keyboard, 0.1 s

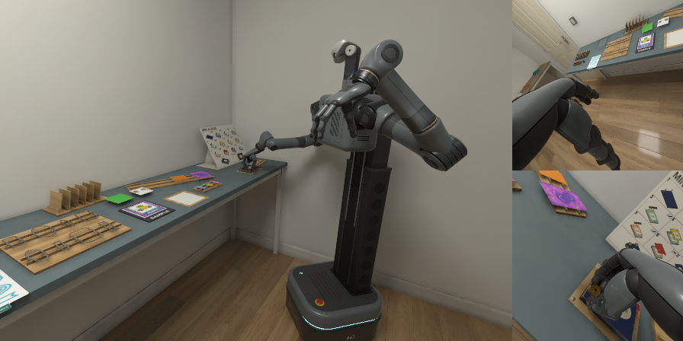R -29 420 1578, 0 100 0, -95 0 32, 21, tips 18 29 123, 25 68 124, 6 65 123, -14 43 56. L 215 81 691, 0 100 0, 97 0 25, 96, tips 17 13 122, 29 -106 123, 6 -107 125, -18 -107 121. Base. Camera 1257, 1 27 96, 100 -3 0

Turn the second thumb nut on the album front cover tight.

R> w1 q11 middle 0 1 0 ring 0 0 1
